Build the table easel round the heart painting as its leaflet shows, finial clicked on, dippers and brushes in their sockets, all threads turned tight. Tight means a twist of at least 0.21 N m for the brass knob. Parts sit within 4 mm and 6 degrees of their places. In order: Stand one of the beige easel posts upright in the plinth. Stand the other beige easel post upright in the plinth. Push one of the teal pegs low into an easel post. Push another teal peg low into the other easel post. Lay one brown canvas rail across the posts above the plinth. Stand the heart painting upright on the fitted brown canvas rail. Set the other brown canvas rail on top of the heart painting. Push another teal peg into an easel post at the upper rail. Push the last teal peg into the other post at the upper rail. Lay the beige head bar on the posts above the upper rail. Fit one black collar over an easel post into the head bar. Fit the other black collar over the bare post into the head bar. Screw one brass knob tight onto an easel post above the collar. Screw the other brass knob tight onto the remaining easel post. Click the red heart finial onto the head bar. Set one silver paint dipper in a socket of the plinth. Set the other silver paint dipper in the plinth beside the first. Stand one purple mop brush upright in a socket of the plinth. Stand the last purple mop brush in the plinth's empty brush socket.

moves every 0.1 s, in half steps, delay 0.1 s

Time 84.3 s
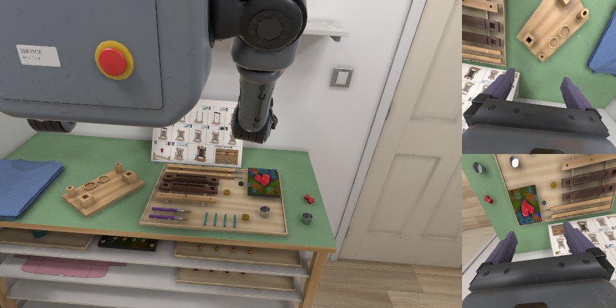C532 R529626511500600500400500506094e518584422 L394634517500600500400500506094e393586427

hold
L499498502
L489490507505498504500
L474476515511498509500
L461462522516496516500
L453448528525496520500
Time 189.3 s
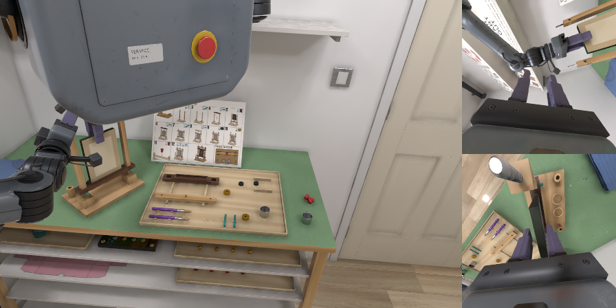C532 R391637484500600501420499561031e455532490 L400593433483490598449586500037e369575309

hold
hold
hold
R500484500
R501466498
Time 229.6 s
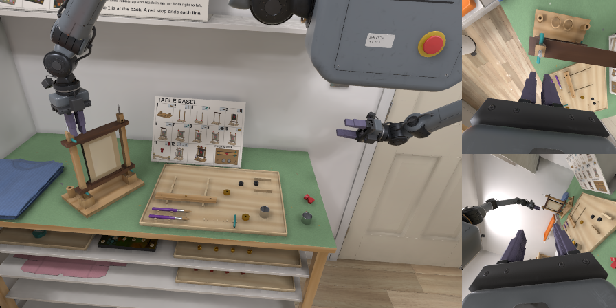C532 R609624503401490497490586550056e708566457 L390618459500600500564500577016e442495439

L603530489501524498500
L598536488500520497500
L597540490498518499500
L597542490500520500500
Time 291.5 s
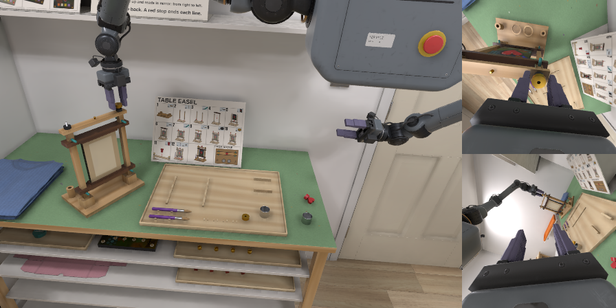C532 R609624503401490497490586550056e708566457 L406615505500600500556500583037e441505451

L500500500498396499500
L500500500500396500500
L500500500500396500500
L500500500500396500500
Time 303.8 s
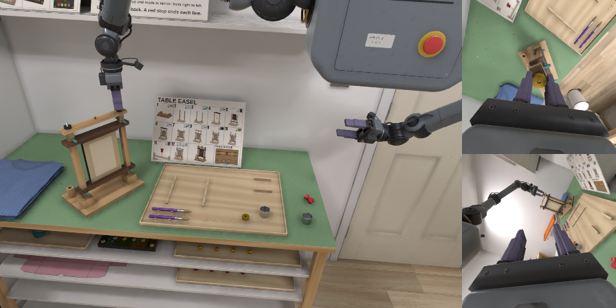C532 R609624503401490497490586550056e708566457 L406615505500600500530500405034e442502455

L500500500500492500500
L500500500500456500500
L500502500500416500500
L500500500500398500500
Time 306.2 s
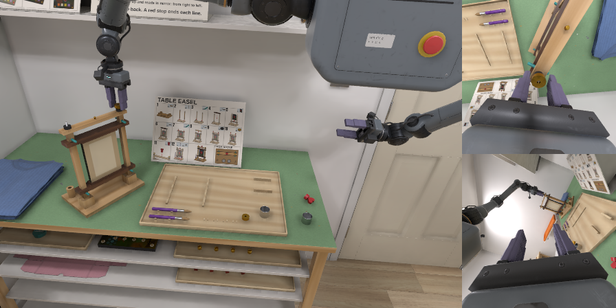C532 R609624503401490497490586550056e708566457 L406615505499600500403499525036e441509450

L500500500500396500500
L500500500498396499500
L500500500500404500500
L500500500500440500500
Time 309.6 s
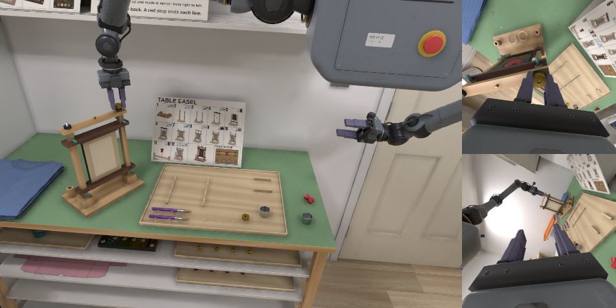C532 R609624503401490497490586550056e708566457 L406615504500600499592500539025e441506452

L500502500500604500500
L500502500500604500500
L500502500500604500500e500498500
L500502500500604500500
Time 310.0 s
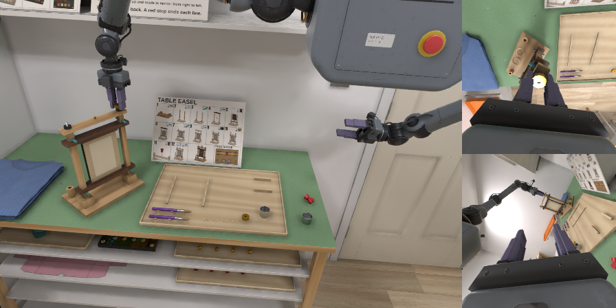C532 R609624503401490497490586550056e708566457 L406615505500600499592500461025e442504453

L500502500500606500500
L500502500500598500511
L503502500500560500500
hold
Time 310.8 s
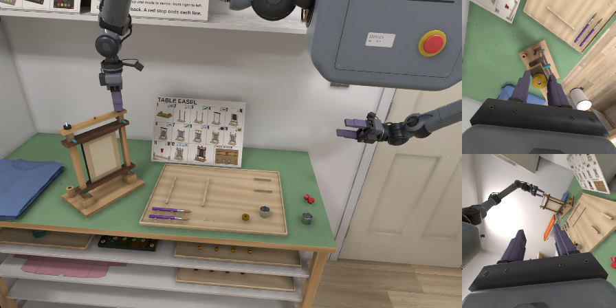C532 R609624503401490497490586550056e708566457 L406616505500600499529499404036e442503454

L500500500500456500500
L500500500500416500500
L500500500500398500500
L500500500500396500500
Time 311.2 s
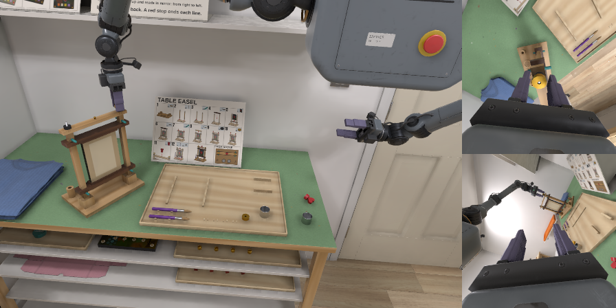C532 R609624503401490497490586550056e708566457 L406616505500600500559500419036e442504454

L500500500500396500500
L500500500500396500500
L500500500500396500500
L500500500500396500500
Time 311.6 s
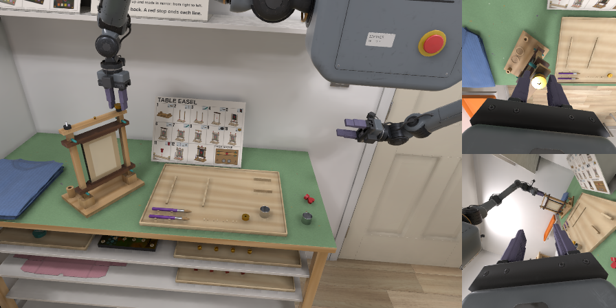C532 R609624503400490497490586550056e708566457 L406616505500600500599500487036e442505452

L500500500499396502500
L500500500499396502500
L500500500500396500500
L498500499500396500500
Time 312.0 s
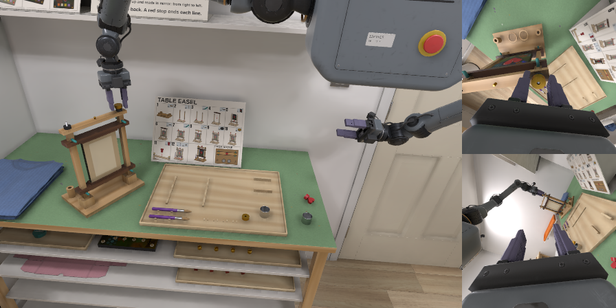C532 R609624503400490497490586550056e708566457 L406616505500600499578501562036e441507452

L500500500500396500500
L500500500500396500500
L500500500500396500500
L500500500500396500500
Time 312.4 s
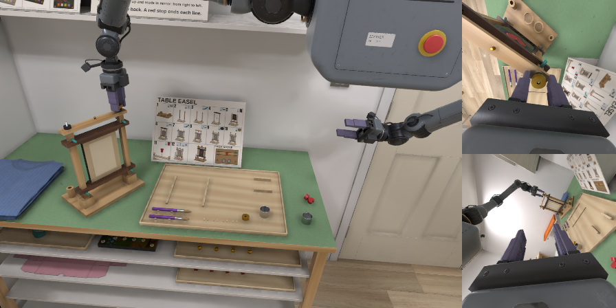C532 R609624503400490497490586550056e708566457 L406616505500600500509500600036e441508451

L502500501500396500500
L500500500500396500500
L500500500500396500500
L501500498500396500500
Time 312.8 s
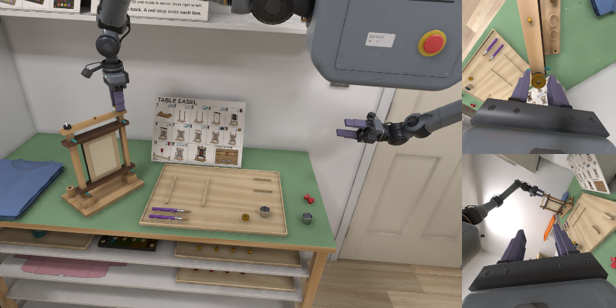C532 R609624503400490497490586550056e708566457 L406616505500600500434500575036e441508451

L500500500500396500500
L500500500500396500500
L500500500500396500500
L500500500500396500500
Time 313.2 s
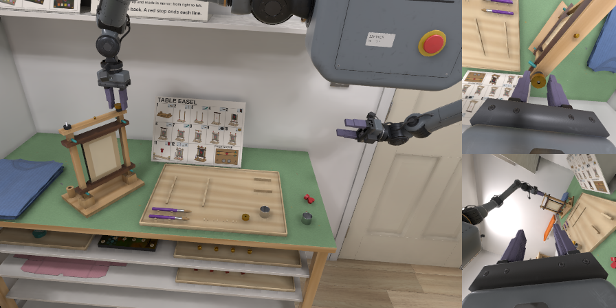C532 R609624503401490497490586550056e708566457 L406616504500600500400500505036e441509450

L500500500500396500500
L500500500500402500500
L500500500500440500500
L500500500500480500500
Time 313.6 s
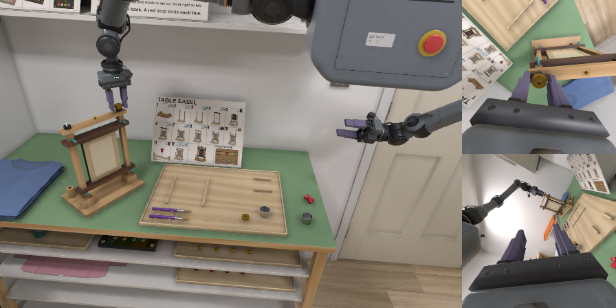C532 R609624503401490497490586550056e708566457 L406616505500600500426499433036e441509450

hold
L500500500500502500464
hold
hold
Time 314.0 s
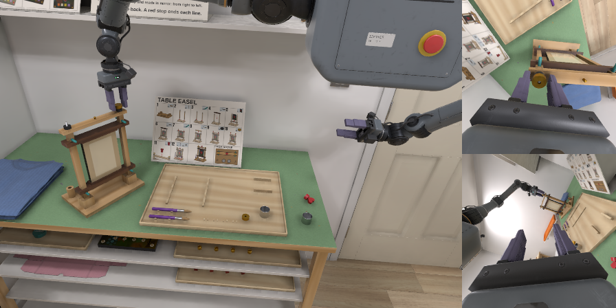C532 R609624503401490497490586550056e708566457 L406616505499600500432499426036e441509450

hold
hold
hold
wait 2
L500500500500544500500
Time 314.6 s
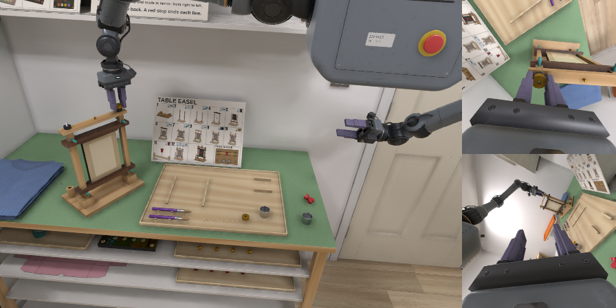C532 R609624503401490497490586550056e708566457 L406616505499600500432499427027e441509450

L500500500500588500500e498504496
L500500500500602500500
L500500500500604500500
L500500500500606500500
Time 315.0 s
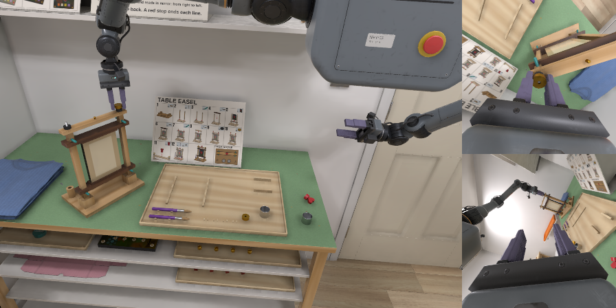C532 R609624502401490497490586550056e708566457 L406616505500600500404500472027e441510450

L500500500500606500500
L500500500500604500500
L500500500500604500500
L500500500499604502500
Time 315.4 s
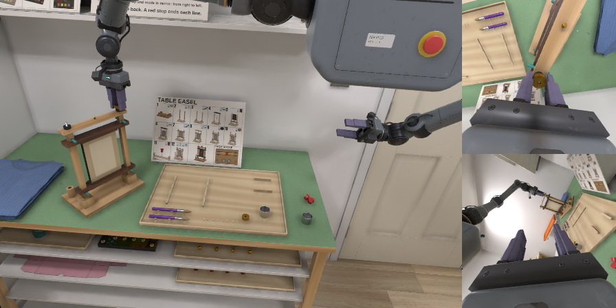C532 R609624503400490497490586550056e708566457 L406616504500600500413500550027e441509450

L500500500499604502500
L500500500500604500500
L500500500500604500500
L500500500500606500500
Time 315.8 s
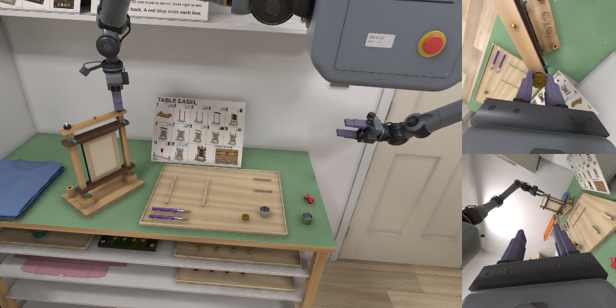C532 R609624503401490497490586550056e708566457 L406616505500600500476500597027e441508451

L500500500500604500500
L498500499500604500500
L500500500500604500500
L500500500500604500500
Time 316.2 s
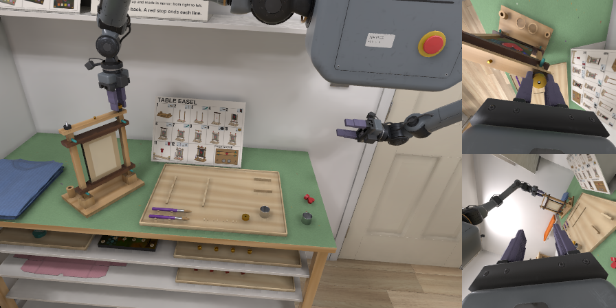C532 R609624503401490497490586550056e708566457 L406616504500600500554500584027e441507451

L500500500500606500500
L500500500500606500500
L500500500500604500500e500500500
L500500500500604500500
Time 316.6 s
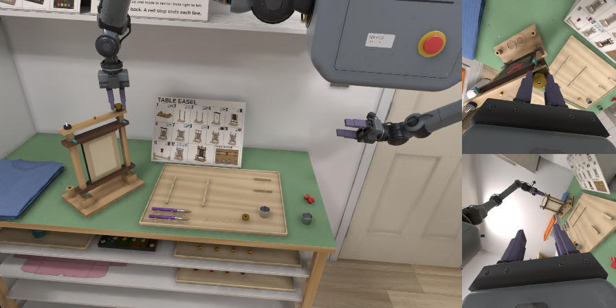C532 R609624503401490497490586550056e708566457 L406616504500600500598500519027e442506452

L499500502500598500500
L499500502500560500500
L500500500502520501500
hold
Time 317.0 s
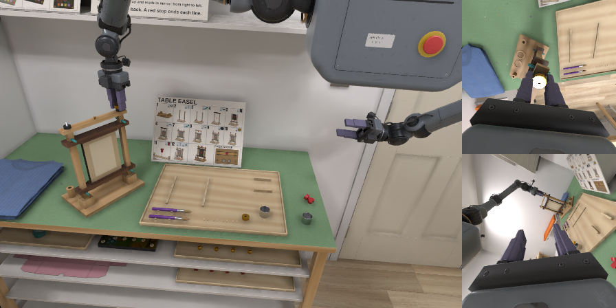C532 R609624503401490497490586550056e708566457 L406616504500600499590499456027e442505453

L500500500500502500500
hold
hold
L500500500500518500500
L500500500500530500500
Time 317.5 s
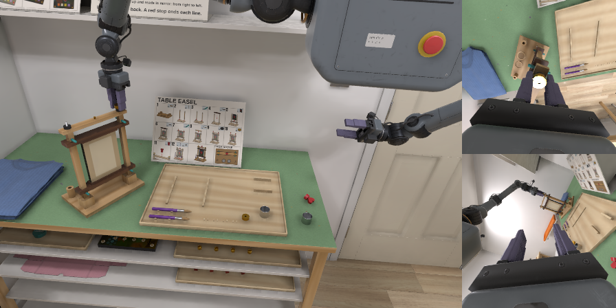C532 R609624503401490497490586550056e708566457 L406616504500600500589500455027e442505453

L500500500500522500500
hold
hold
L500500500500530500500
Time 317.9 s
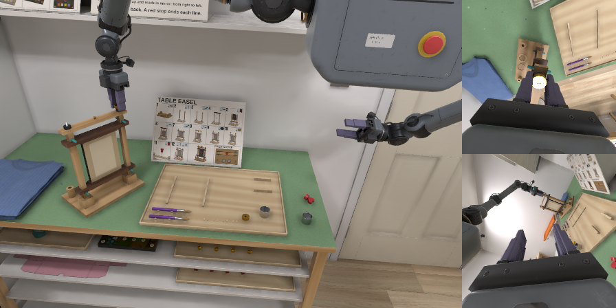C532 R609624503401490497490586550056e708566457 L406616504500600500582500443027e442505453

L500500500500554500500
L500500500500538500500
hold
hold
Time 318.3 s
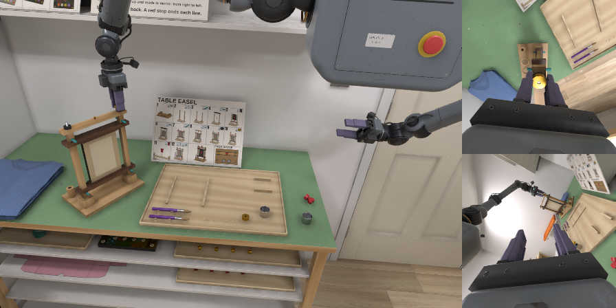C532 R609624503401490497490586550056e708566457 L406616504500600500564500424026e442504453

hold
L500500500500528500500
L500500500500554500500
L500500500500538500500
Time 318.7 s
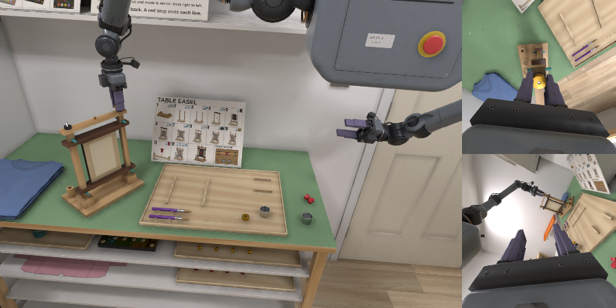C532 R609624503401490497490586550056e708566457 L406616505500600500557500418026e442504454

hold
hold
L500500500500502500511
hold
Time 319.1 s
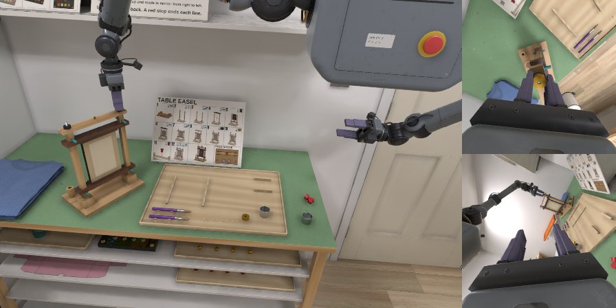C532 R609624503401490497490586550056e708566457 L406616504500600500543500410026e442503454

hold
hold
L500500500500494500500
L500500500500458500500
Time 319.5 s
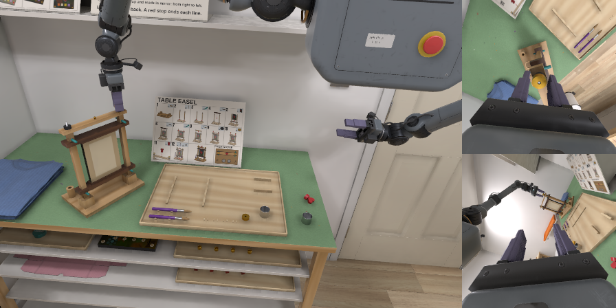C532 R609624503401490497490586550056e708566457 L406616505500600500543500410037e442503454

L500500500500418500500
L500500500500402500500
L500500500500400500500
L500500500500400500500
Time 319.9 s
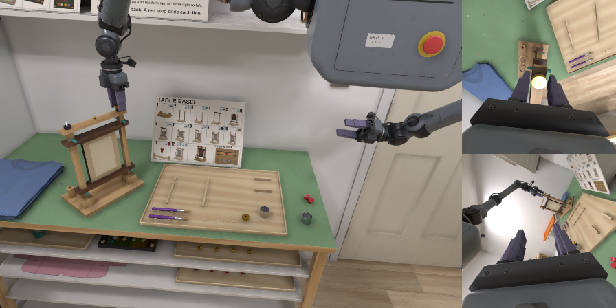C532 R609624503401490497490586550056e708566457 L406616504500600500582500443037e442504453

L500500500500398500500
L500500500500398500500
L500500500500406500500
L500502500500442500500
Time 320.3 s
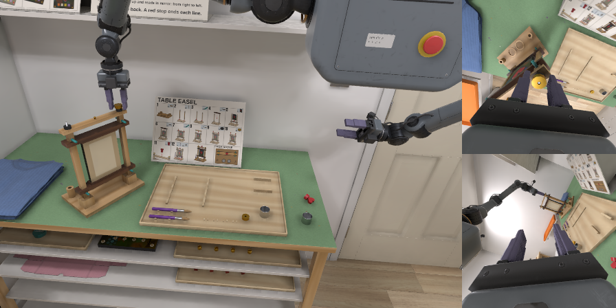C532 R609624503400490497490586550056e708566457 L406616505500600500598500518037e442506452

hold
hold
L500498500500500500464
hold
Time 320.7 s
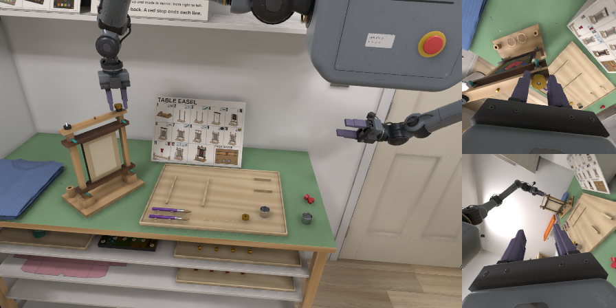C532 R609624503401490497490586550056e708566457 L406616505500600500591500542037e441506452

L500500500
hold
hold
hold
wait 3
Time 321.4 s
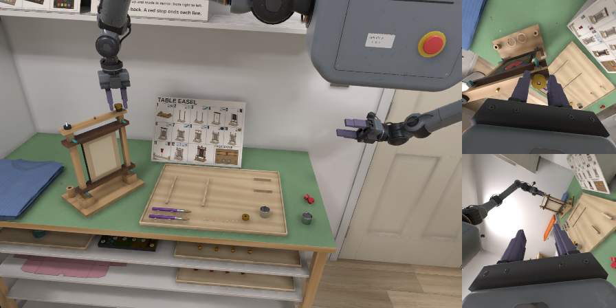C532 R609624503401490497490586550056e708566457 L406616505500600500591500542036e441506452

hold
L500500500500502500500
L500500500500516500500
L500500500500528500500
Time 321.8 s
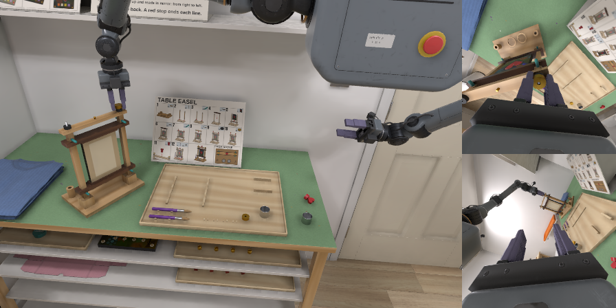C532 R609624503401490497490586550056e708566457 L406616505500600500591500542026e441506452

L500500500500522500500
hold
hold
L500500500500504500516
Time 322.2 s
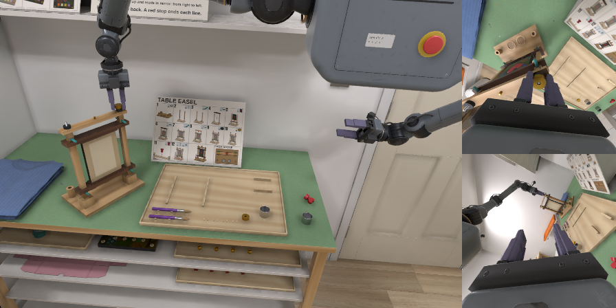C532 R609624503401490497490586550056e708566457 L406616505500600500595500531026e441506452

hold
hold
hold
hold
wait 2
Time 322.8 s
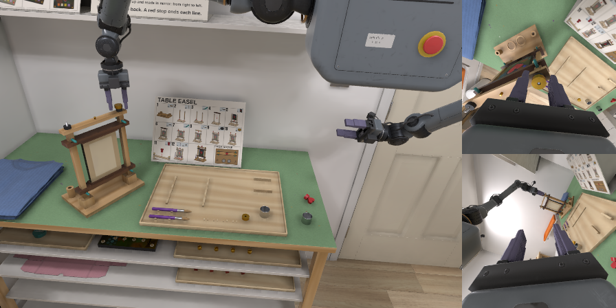C532 R609624503401490497490586550056e708566457 L406616505500600500595500530042e441506452

hold
hold
L500484500
L501464498
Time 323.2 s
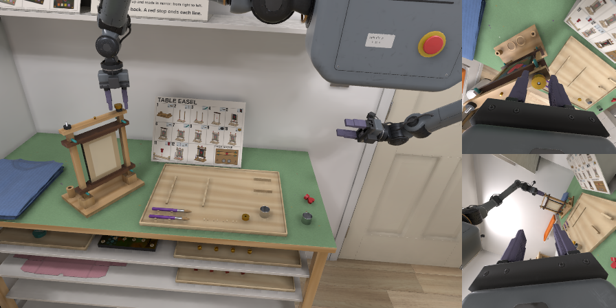C532 R609624503400490497490586550056e708566457 L406616505500600500596500529042e441506452

L505438497500502500500e503462481
L515424494500504500500
L545438483500506500500
L578466469498508499500
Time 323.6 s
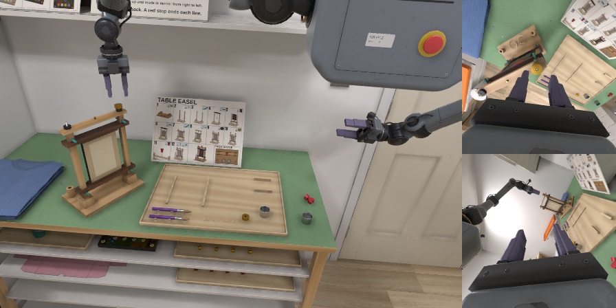C532 R609624503401490497490586550056e708566457 L409602504499600500596501527042e442497448

L593496460498508499500
L597518461500506500500
L597534461500506500500
L593540463501508498500
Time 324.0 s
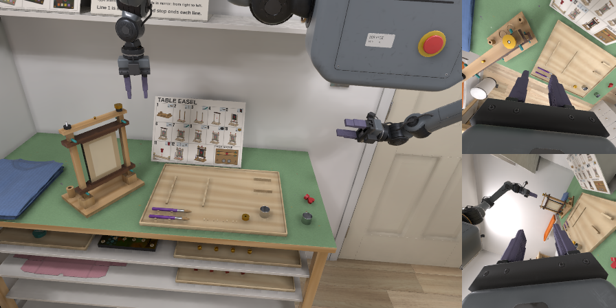C532 R609624503401490497490586550056e708566457 L430602495499600500598501522042e445486439

L592546465500508497500
L590548463498506499500
L589552465500506500500
L588554466500506500500
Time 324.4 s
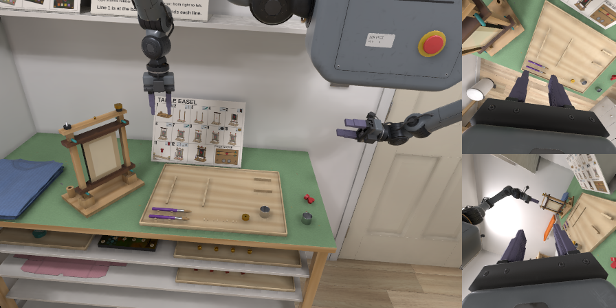C532 R609624503401490497490586550056e708566457 L450613487500600500599501516042e445486438

L586556465500506500500
L585556467501506498500
L584558468501506498500
L582562467500506500500
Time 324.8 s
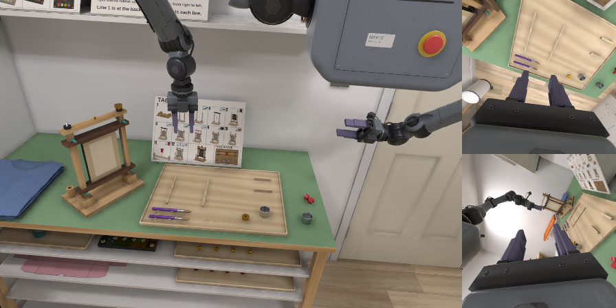C532 R609624503401490497490586550056e708566457 L469625479500600500599500512042e443494442

L582564467500506500500
L582564467500506500500
L579566467500506500500
L578568469500506500500
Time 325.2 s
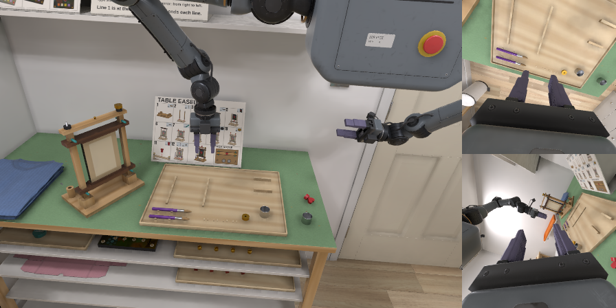C532 R609624503401490497490586550056e708566457 L488640472500600500600500507042e441511450

L577570470500506500500
L576570472500506500500
L571574471500506500500
L570578472500506500500e534598518
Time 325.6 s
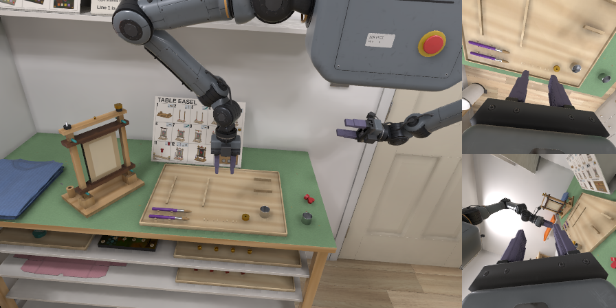C532 R609624503401490497490586550056e708566457 L505656465500600500600500502042e444533455

L566580474500506500500
L560582477500506500500
L549586478500506500500
L540582484501506498500
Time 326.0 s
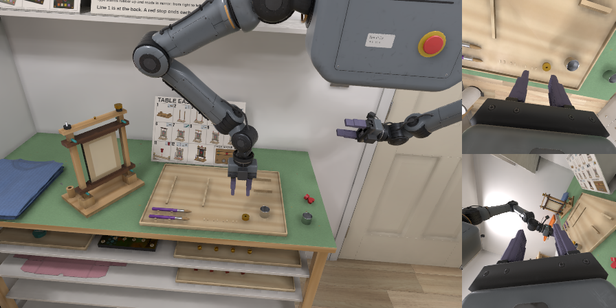C532 R609624503401490497490586550056e708566457 L519674459500600500600500498042e453555458

L526562491500506500500
L514540496500504500500
L504520498
hold
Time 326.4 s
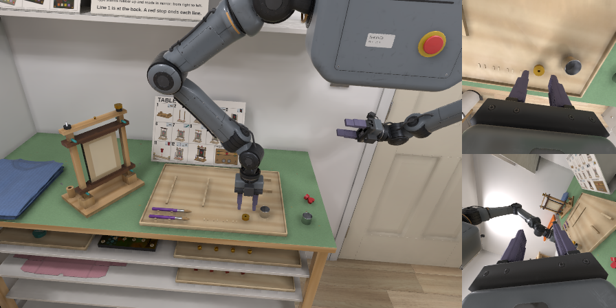C532 R609624503400490497490586550056e708566457 L524687457500600500600500494042e461567458

L500500500
hold
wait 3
L499514502
L499530502
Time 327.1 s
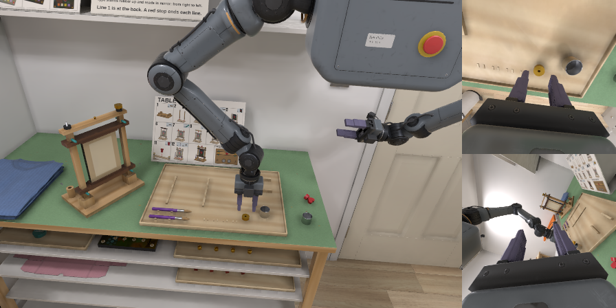C532 R609624503401490497490586550056e708566457 L524687457500600500600500494042e461567458

L503538500
L503542500
L500536500
L500526500
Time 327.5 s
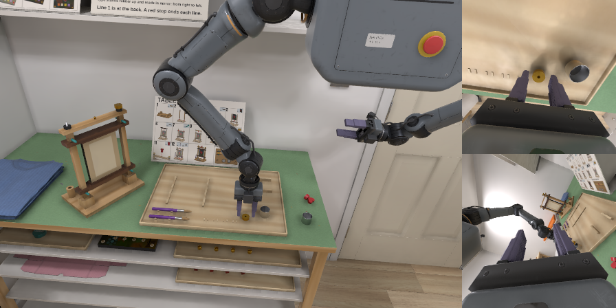C532 R609624503400490497490586550056e708566457 L524695458500600500600500494042e465572458

L498514499
hold
hold
L499500502500502500460
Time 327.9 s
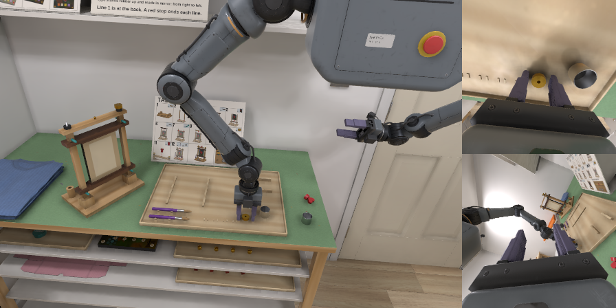C532 R609624503401490497490586550056e708566457 L524699457500600500600500494042e467574458

hold
L500500500
hold
hold
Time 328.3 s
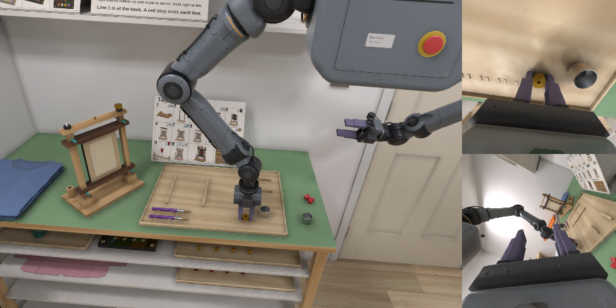C532 R609624503401490497490586550056e708566457 L524699458500600500600500493028e467574458

hold
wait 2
L500484500
L500466500500498500500
L497442500500496500500
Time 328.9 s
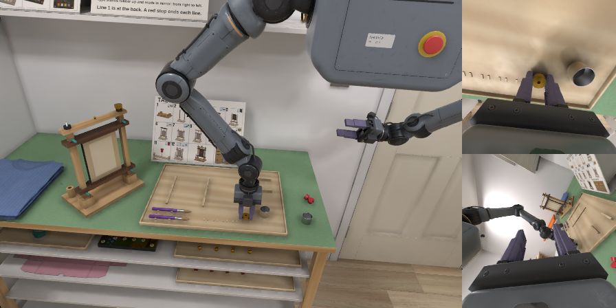C532 R609624503400490497490586550056e708566457 L524696457500600500600500494027e466573458

L494424501500492500500
L487410503500484500500
L477402502500474500500
L465402502500470500500
